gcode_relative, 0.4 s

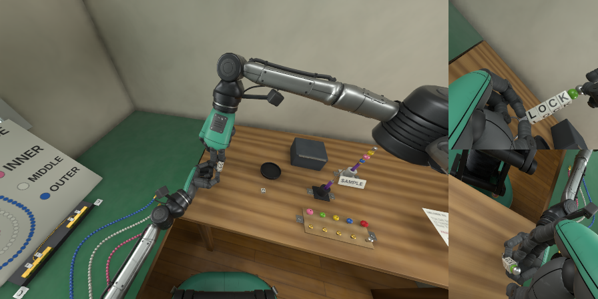R 455 1 958, 35 -5 -94, -85 41 -34, 30, tips 15 24 125, 23 68 126, 7 69 125, -10 40 66, -22 39 60. L 453 13 858, 26 -97 0, -97 -26 1, 0, tips 18 -36 106, 19 -55 108, 7 -44 67, -10 -42 59, -22 -41 54. Base. Head 0 38. Camera 147 0 1282, 69 0 -72, 0 -100 0

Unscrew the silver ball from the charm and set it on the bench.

T1 G91 G1 X0.1 Y2.1 Z-0.2 A-3.6 B5.0 C-44.5 S29.5
